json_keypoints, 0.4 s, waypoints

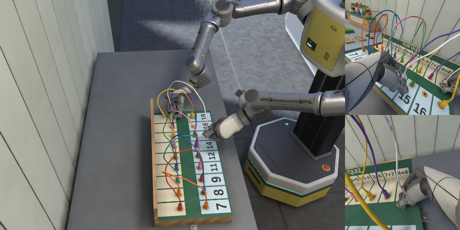R 837 -13 55, 39 60 -70, 84 -54 0, 0, tips 18 40 121, 19 64 122, 7 48 68, -11 46 60. L 754 156 107, 38 -60 -71, -84 -54 0, 2, tips 18 -38 122, 19 -63 125, 7 -48 70, -11 -46 62. Base. Camera 1202 904 1056, -26 -66 -71, -93 37 0
{"right": {"points": [790.8, -85.4, 139.4, 828.7, -7.8, 55.5, 845.5, -18.6, 55.4], "thumb": [18.1, 40.3, 121.2], "index": [19.2, 64.1, 122.0], "middle": [6.8, 47.9, 68.2], "ring": [-10.7, 46.4, 60.2]}, "left": {"points": [708.5, 227.3, 191.7, 744.9, 149.9, 106.9, 763.2, 161.6, 106.9], "thumb": [17.6, -37.6, 121.8], "index": [18.7, -63.0, 124.7], "middle": [7.4, -48.2, 70.3], "ring": [-11.0, -45.5, 62.3]}, "base": [0.0, 0.0, 0.000]}

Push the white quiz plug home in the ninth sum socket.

{"right": {"points": [791.9, -85.8, 132.2, 829.4, -9.0, 47.5, 846.2, -19.9, 47.4], "thumb": [19.1, 50.2, 117.2], "index": [20.7, 53.6, 116.9], "middle": [6.8, 47.8, 68.4]}, "left": {"points": [704.5, 229.1, 191.1, 741.4, 152.2, 106.1, 758.7, 163.0, 106.2], "thumb": [17.6, -42.4, 120.7], "index": [19.1, -58.6, 123.1], "middle": [7.4, -48.2, 70.4], "ring": [-11.0, -45.5, 61.8]}}
